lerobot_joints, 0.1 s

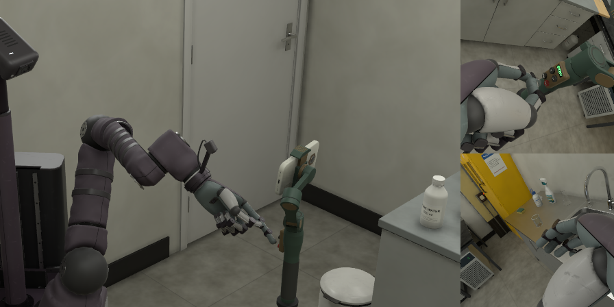R joints -43 -23 0 101 -10 50 68, 401 -63 1467, 9 87 -49, 99 -13 -6, 114, tips 15 -24 137, 21 109 141, 4 109 141, -13 110 136, -28 111 118. L joints 18 -52 -4 131 -59 54 148, 250 563 1321, 85 31 -42, 50 -74 45, 0, tips 35 -89 106, 30 -118 140, 5 -32 67, -9 -29 61, -21 -30 56. Torso joints 527. Camera 1631 471 2157, -91 4 -42, 2 100 4
{"right_j1.pos": -42.8, "right_j2.pos": -23.2, "right_j3.pos": 0.0, "right_j4.pos": 101.4, "right_j5.pos": -10.2, "right_j6.pos": 50.5, "right_j7.pos": 68.1, "right_grip.pos": 100, "right_thumb_x.pos": 15.1, "right_thumb_y.pos": -24.4, "right_thumb_z.pos": 137.4, "right_index_x.pos": 21.1, "right_index_y.pos": 109.2, "right_index_z.pos": 140.6, "right_middle_x.pos": 3.9, "right_middle_y.pos": 109.5, "right_middle_z.pos": 140.5, "right_ring_x.pos": -12.6, "right_ring_y.pos": 110.0, "right_ring_z.pos": 135.9, "right_little_x.pos": -28.1, "right_little_y.pos": 111.1, "right_little_z.pos": 118.2, "left_j1.pos": 17.7, "left_j2.pos": -52.0, "left_j3.pos": -3.6, "left_j4.pos": 131.1, "left_j5.pos": -59.0, "left_j6.pos": 54.3, "left_j7.pos": 147.8, "left_grip.pos": 0, "left_thumb_x.pos": 34.9, "left_thumb_y.pos": -88.9, "left_thumb_z.pos": 105.9, "left_index_x.pos": 29.6, "left_index_y.pos": -117.6, "left_index_z.pos": 140.5, "left_middle_x.pos": 5.2, "left_middle_y.pos": -31.5, "left_middle_z.pos": 67.3, "left_ring_x.pos": -9.0, "left_ring_y.pos": -29.2, "left_ring_z.pos": 61.4, "left_little_x.pos": -21.3, "left_little_y.pos": -30.0, "left_little_z.pos": 56.1, "t1.pos": 526.7}

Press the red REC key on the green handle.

{"right_j1.pos": -42.8, "right_j2.pos": -23.2, "right_j3.pos": 0.0, "right_j4.pos": 101.4, "right_j5.pos": -10.2, "right_j6.pos": 50.4, "right_j7.pos": 68.1, "right_grip.pos": 100, "right_thumb_x.pos": 15.1, "right_thumb_y.pos": -24.4, "right_thumb_z.pos": 137.4, "right_index_x.pos": 21.1, "right_index_y.pos": 109.2, "right_index_z.pos": 140.6, "right_middle_x.pos": 3.9, "right_middle_y.pos": 109.5, "right_middle_z.pos": 140.5, "right_ring_x.pos": -12.6, "right_ring_y.pos": 110.0, "right_ring_z.pos": 135.9, "right_little_x.pos": -28.1, "right_little_y.pos": 111.1, "right_little_z.pos": 118.2, "left_j1.pos": 17.8, "left_j2.pos": -51.9, "left_j3.pos": -2.8, "left_j4.pos": 131.4, "left_j5.pos": -58.8, "left_j6.pos": 54.5, "left_j7.pos": 148.4, "left_grip.pos": 0, "left_thumb_x.pos": 34.8, "left_thumb_y.pos": -89.1, "left_thumb_z.pos": 105.5, "left_index_x.pos": 29.7, "left_index_y.pos": -117.8, "left_index_z.pos": 140.5, "left_middle_x.pos": 5.1, "left_middle_y.pos": -31.5, "left_middle_z.pos": 67.2, "left_ring_x.pos": -9.1, "left_ring_y.pos": -29.3, "left_ring_z.pos": 61.5, "left_little_x.pos": -21.3, "left_little_y.pos": -30.0, "left_little_z.pos": 56.1, "t1.pos": 526.7}
